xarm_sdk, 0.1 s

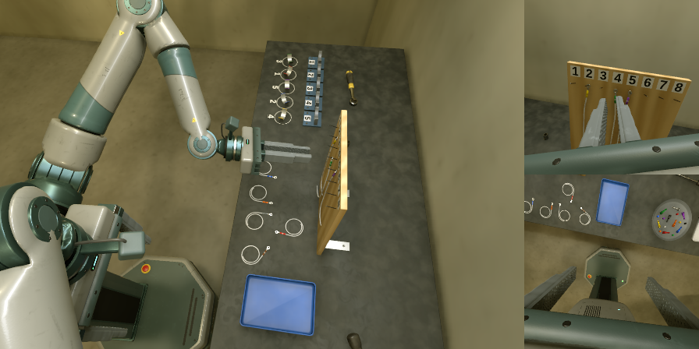R 362 1 1350, 0 0 -100, 0 -100 0, 128. L 649 360 1187, 98 7 -19, 11 -96 26, 17. Base. Camera 592 -57 1842, -7 47 -88, 100 8 -3
right.set_servo_cartesian([361.8, 0.8, 1349.8, 180.0, 0.1, -0.1])
right.set_gripper_position(850)
left.set_servo_cartesian([649.1, 359.7, 1187.4, 126.1, -71.5, 59.2])
left.set_gripper_position(114)
base.move(0.0, 0.0, 0.0)

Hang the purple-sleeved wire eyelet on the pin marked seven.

right.set_servo_cartesian([362.2, 0.6, 1349.6, 180.0, 0.1, -0.1])
left.set_servo_cartesian([660.2, 350.9, 1170.1, 123.3, -86.3, 54.5])
base.move(0.1, 0.1, 0.0)
